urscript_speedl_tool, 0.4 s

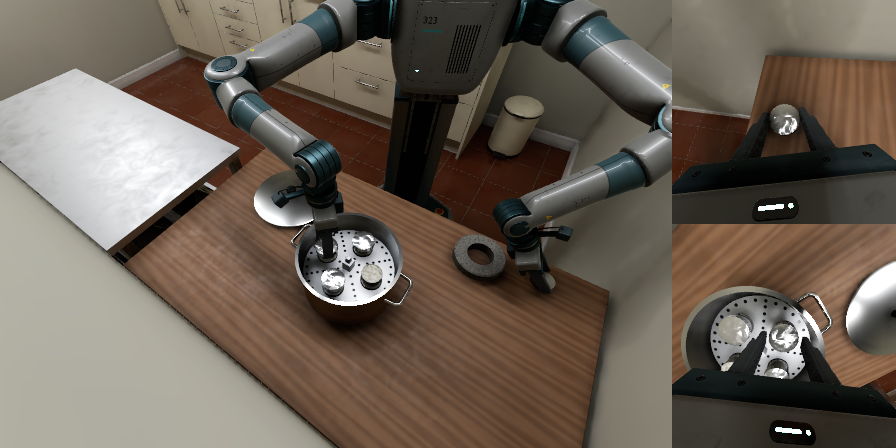R -48 643 429, 0 100 0, -18 0 98, 64. L 535 767 379, 58 79 -20, -33 0 -94, 57. Base. Camera 1586, -3 80 60, 100 4 0

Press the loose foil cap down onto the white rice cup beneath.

speedl(in_tool([-0.001, -0.001, -0.004, 0.00, 0.00, 0.00]), a=5) # right
rq_move(128) # right
speedl(in_tool([0.000, 0.000, 0.000, 0.00, 0.00, 0.00]), a=5) # left
rq_move(146) # left
set_base([0.000, 0.000, 0.000])
